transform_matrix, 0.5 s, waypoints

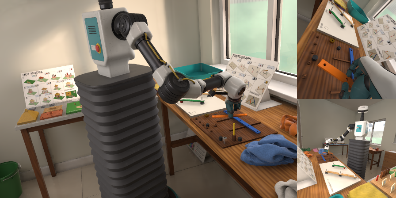R 375 -392 72, 1 -1 -100, 71 70 0, 6, tips 18 32 106, 19 61 108, 6 45 62, -10 43 56, -22 42 51. Base. Camera -581 -1132 634, 52 79 -34, 81 -58 -12
matrix: -0.702 0.712 0.010 0.375 0.712 0.703 -0.013 -0.392 -0.016 -0.001 -1.000 0.072; gripper: 0.006; thumb: 0.018 0.032 0.106; index: 0.019 0.061 0.108; middle: 0.006 0.045 0.062; ring: -0.010 0.043 0.056; little: -0.022 0.042 0.051
base: 0.000 0.000 0.000

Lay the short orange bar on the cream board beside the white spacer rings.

matrix: -0.841 0.541 0.002 0.375 0.541 0.841 0.008 -0.385 0.002 0.008 -1.000 0.079; gripper: 0.000; thumb: 0.019 0.038 0.103; index: 0.020 0.052 0.104; middle: 0.006 0.044 0.063; little: -0.021 0.041 0.052
